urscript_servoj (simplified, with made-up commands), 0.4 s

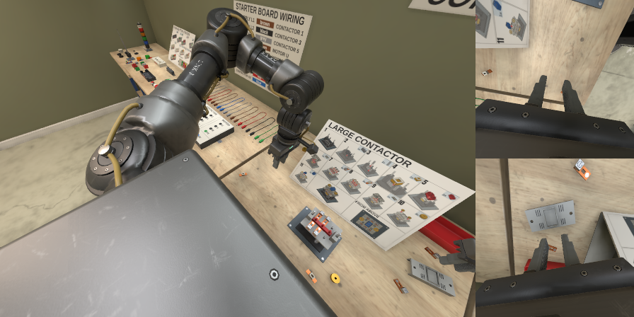R joints 94 26 -118 67 -67 13 -69, 623 -304 90, -1 0 -100, -38 92 0, 25. L joints 106 36 -114 121 -71 4 -98, 453 244 166, 0 -1 -100, -100 1 0, 30. Torso joints 823. Base. Head 51 51. Camera 98 59 652, 39 48 -78, 78 -63 0
right: servoj([1.6336, 0.4506, -2.0522, 1.1712, -1.1751, 0.2281, -1.2097])
right: rq_move(196)
left: servoj([1.8470, 0.6290, -1.9847, 2.1042, -1.2353, 0.0716, -1.7091])
left: rq_move(185)
set_torso([0.823])
set_base([0.000, 0.000, 0.0000])
set_head([0.8900, 0.8975])

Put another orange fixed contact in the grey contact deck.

right: servoj([1.5142, 0.2708, -2.0622, 0.6603, -1.2048, 0.3519, -0.9620])
left: servoj([1.8371, 0.6777, -2.0308, 2.0625, -1.2185, 0.0495, -1.7998])
set_base([0.000, 0.000, 0.0001])
